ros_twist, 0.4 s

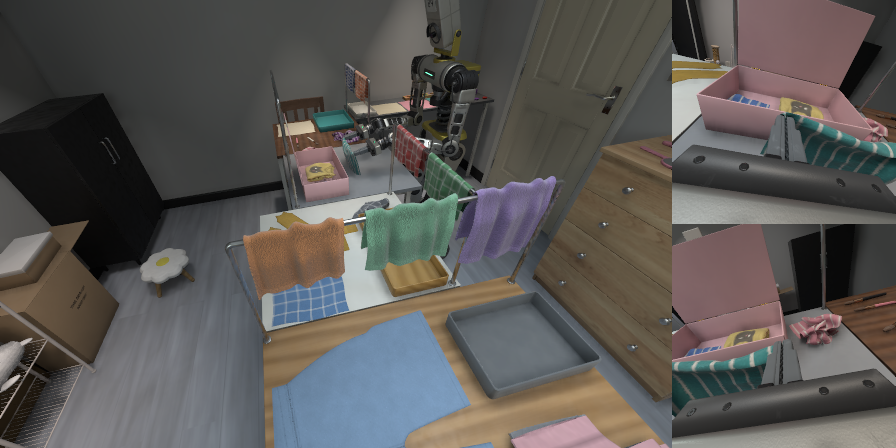R 527 -116 920, 98 -1 -22, -1 -100 0, 2. L 528 107 920, 98 -1 -22, -1 -100 0, 2. Base. Camera 883 1452 1583, -12 -76 -64, -98 21 -6

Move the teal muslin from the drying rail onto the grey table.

right_twist: {linear: {x: -0.093, y: 0.001, z: -0.034}, angular: {x: 0.01, y: 0.13, z: -0.01}}
right_gripper: {position: 0.003}
left_twist: {linear: {x: -0.094, y: 0.000, z: -0.034}, angular: {x: 0.01, y: 0.11, z: -0.01}}
left_gripper: {position: 0.003}
cmd_vel: {linear: {x: 0.000, y: 0.000}, angular: {z: 0.000}}
